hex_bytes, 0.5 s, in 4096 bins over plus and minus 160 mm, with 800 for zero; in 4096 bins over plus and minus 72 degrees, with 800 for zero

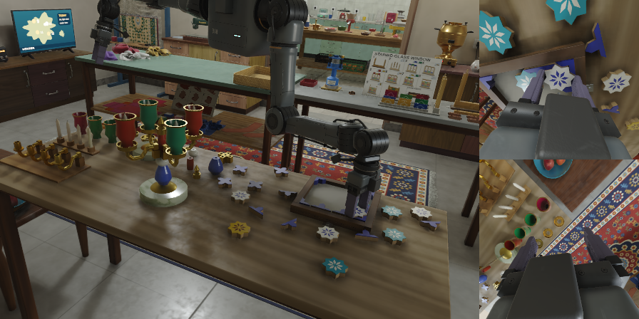R -581 309 1594, -26 95 -17, -47 3 88, 94. L 370 563 916, 0 100 0, -75 0 -66, 57. Base. Camera 605, 2 42 91, 100 -6 0

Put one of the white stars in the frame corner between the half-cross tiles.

8008008008008008000008027FA8108008007F53D1800800800
